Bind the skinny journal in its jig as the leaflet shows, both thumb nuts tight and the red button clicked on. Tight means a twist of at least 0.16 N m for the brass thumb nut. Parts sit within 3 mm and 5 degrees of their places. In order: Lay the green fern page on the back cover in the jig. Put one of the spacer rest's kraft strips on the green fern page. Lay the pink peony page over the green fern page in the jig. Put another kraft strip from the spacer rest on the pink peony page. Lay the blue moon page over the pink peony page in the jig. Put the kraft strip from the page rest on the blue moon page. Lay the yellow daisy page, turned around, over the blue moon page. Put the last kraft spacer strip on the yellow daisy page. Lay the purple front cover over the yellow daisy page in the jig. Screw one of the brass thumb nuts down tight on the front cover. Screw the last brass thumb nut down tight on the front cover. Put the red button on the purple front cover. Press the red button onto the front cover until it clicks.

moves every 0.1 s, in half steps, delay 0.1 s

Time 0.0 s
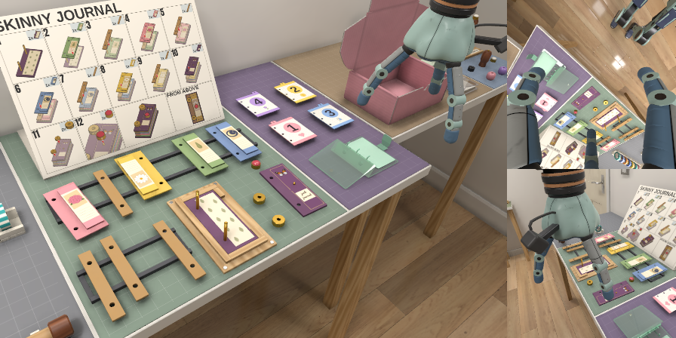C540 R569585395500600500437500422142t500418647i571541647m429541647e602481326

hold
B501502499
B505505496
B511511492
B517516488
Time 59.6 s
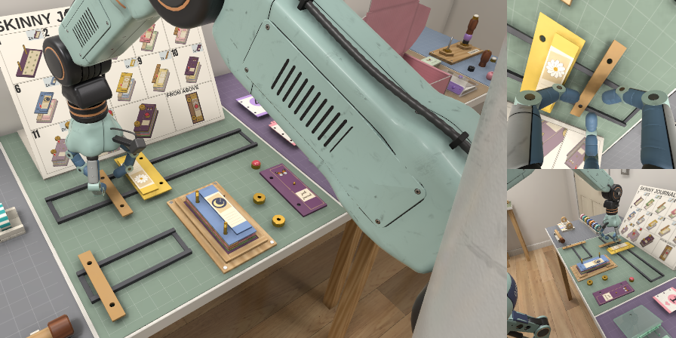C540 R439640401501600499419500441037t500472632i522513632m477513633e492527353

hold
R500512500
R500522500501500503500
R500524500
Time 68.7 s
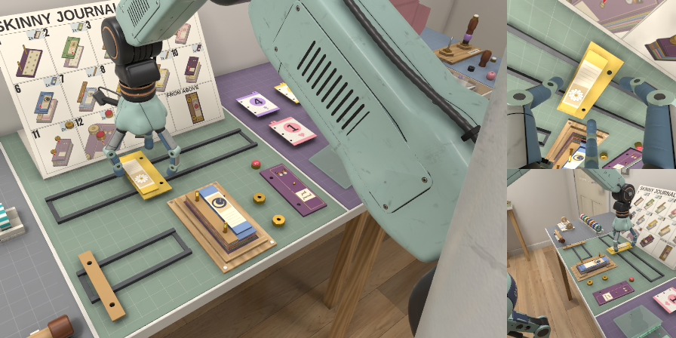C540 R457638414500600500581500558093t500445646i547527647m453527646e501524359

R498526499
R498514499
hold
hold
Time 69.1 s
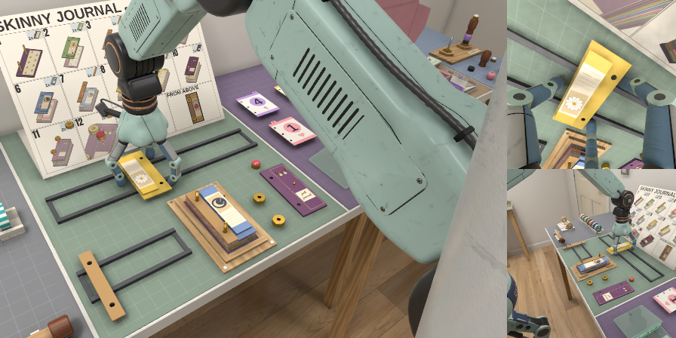C540 R457643414500600500581500558093t500445646i547528647m453527646e500526360

Rt500506500i495497500m506496501
Rt500502500i498498500m502498500
Rt500505500i493496500m507495500
R500506500t500505500i491495500m510494500
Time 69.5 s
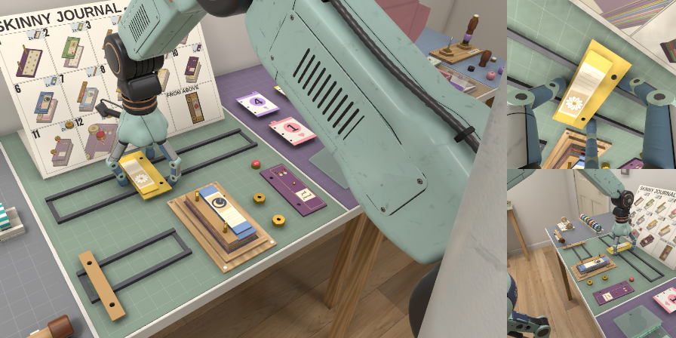C540 R457643414500600500581500558090t500449646i546527647m453527646e500526360

hold
Rt500505500i491495500m510494500
Rt500505499i491495499m510495499
hold
Rt500505500i491495499m509495500
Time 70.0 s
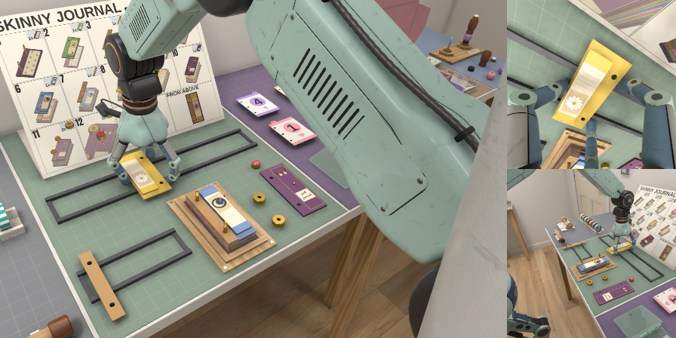C540 R457643414500600501581500558081t500454646i543525646m457524646e500526360

Rm509495500
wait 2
R501500498i492494499
R501492498
R499480497
R502466497500492500500
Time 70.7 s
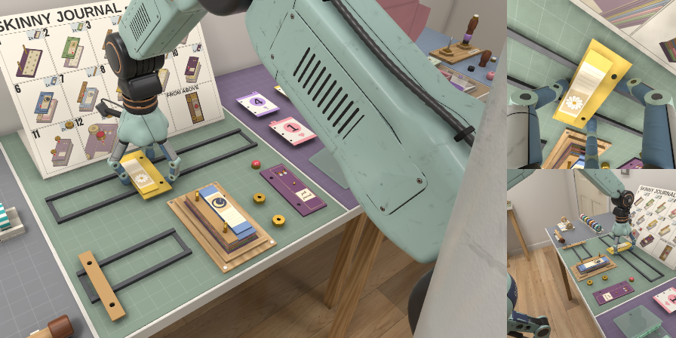C540 R457642414500600500581500558079t500454647i543524646m459524647e500526360

R513454489500468500500t500506499i495496500m503496500
R522446480500444500500
R528446474500430500500i498496500m501495499
R530456471500422500500
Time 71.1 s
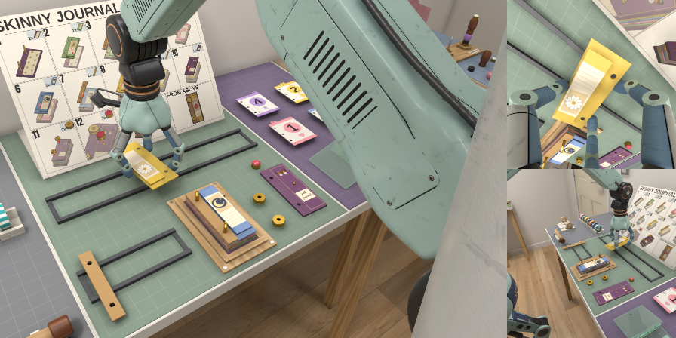C540 R459633412499600501566500575075t500453647i538523646m462524647e503518357

R532474472498418499500
R531492474499418497500
R529500473501418498500i499495500m501495500
R530500471500418500500
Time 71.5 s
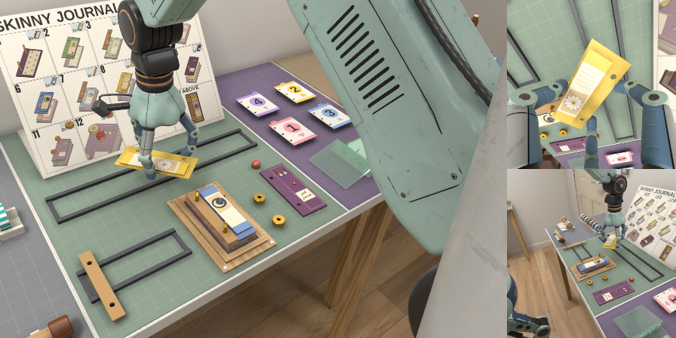C540 R466627406499600500512500599075t500453647i538523646m462523646e508508352

R532500472498420499500
R532500472498418499500
R532502472500418500500
R532500472501418498500
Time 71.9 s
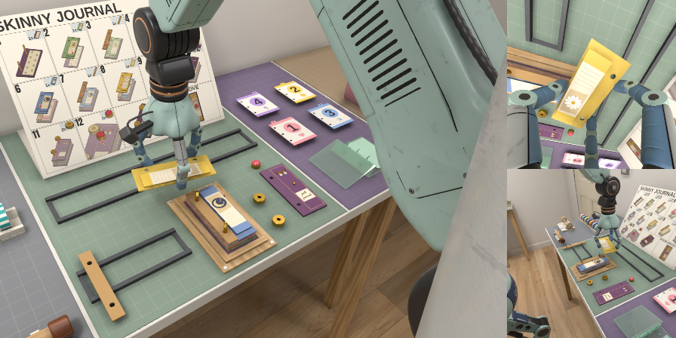C540 R473627399499600500452499588075t500452647i538523647m461522646e511503349

R530500471501418498500
R529500473498418499500
R530500471498420499500
R529500473501422498500
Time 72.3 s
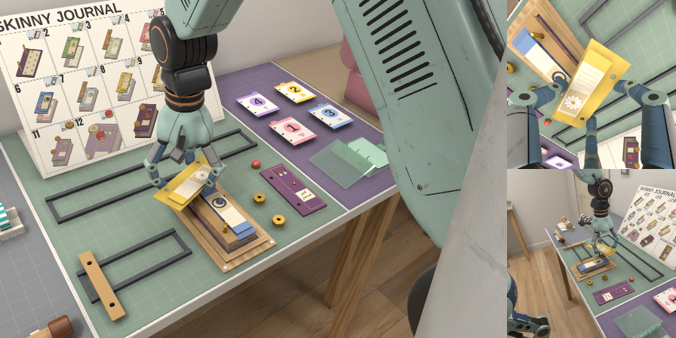C540 R480627393499600500410499544075t500452647i538523647m461522646e514499346

R528502474501426498500
R526502478500434500500
R522504480498442499500
R519506483499448497500
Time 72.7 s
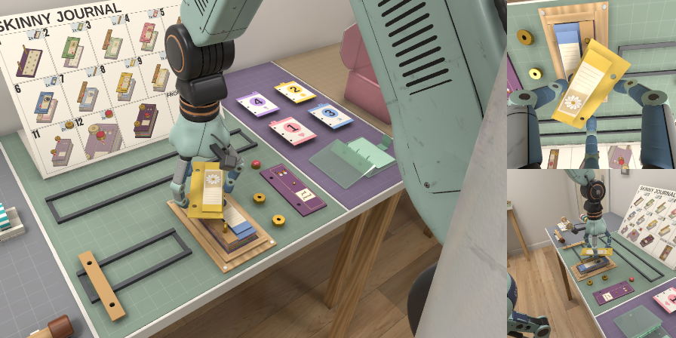C540 R486627387499600500400499490075t500452647i538523647m461522646e517495344

R519506483501448498500
R519504483500450500500
R518504485500458500500
R513504489500468500500
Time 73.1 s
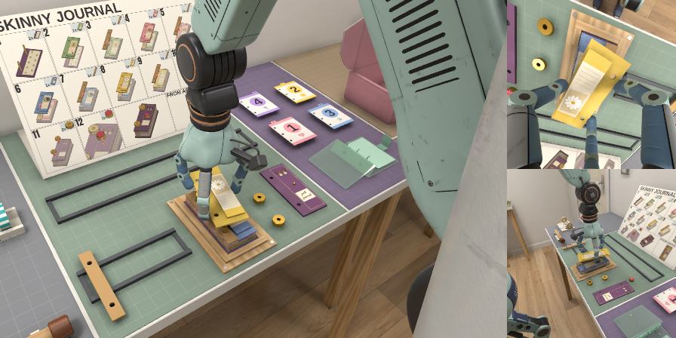C540 R490628384500600500412500453075t500452647i538523647m461522646e519494342

R506502494500482500500
hold
hold
hold
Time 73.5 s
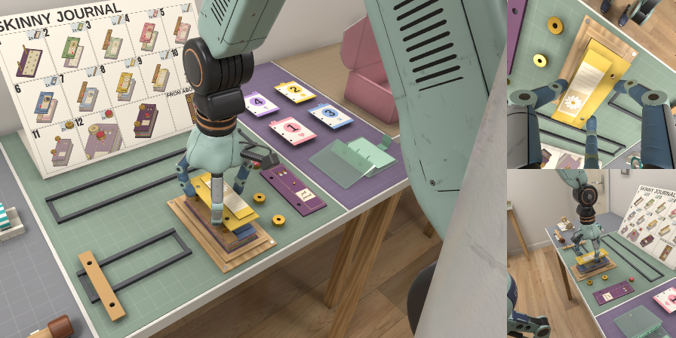C540 R492629382500600500420500440075t500452647i538523647m461522646e519493342

R498504499
R498508499
R497510501498500499500
R498512499
R500512500
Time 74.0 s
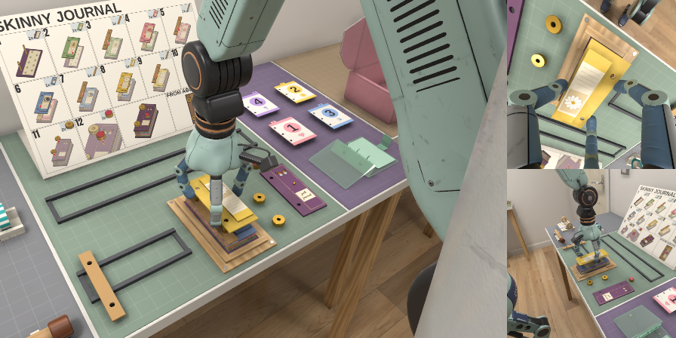C540 R491630382500600500420500440075t500452647i538523647m461522646e518494343

R500512500
hold
R500502500
hold
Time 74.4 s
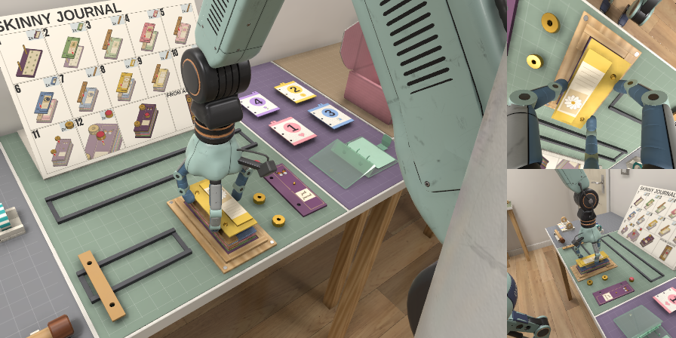C540 R491632382500600499420500440075t500452647i538523647m461522646e517496344

hold
R502502501
R502506501
R500514500
R500522500t500505500i499496500m501496500
R500518500t500502500i500499500m500499500
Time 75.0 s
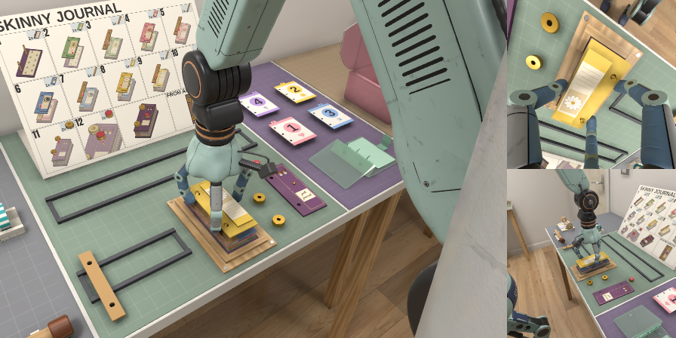C540 R492634382500600499420500440075t500452647i538522647m461522646e517496345

Rt500499500i501501500m499501500
Rt500497500i503502500m497502500
Rt500495500i505502500m495502500
Rt500494500i508504500m492504500
